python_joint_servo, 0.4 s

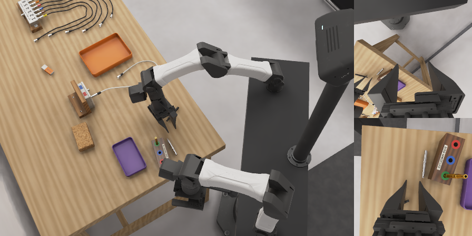R joints 18 60 53 77 67 69, 453 -64 41, -26 32 -91, 79 61 -2, 30. L joints 12 -2 101 77 90 10, 287 245 195, 5 -1 -100, 3 100 -1, 75. Camera 238 673 1577, 11 -45 -88, -99 -15 -5
right.servo_j([0.315, 1.049, 0.923, 1.335, 1.178, 1.199])
right.gripper.move(0.030)
left.servo_j([0.204, -0.028, 1.769, 1.352, 1.569, 0.171])
left.gripper.move(0.075)

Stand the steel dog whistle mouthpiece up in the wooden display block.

right.servo_j([0.373, 0.990, 1.020, 1.221, 1.316, 1.297])
right.gripper.move(0.026)
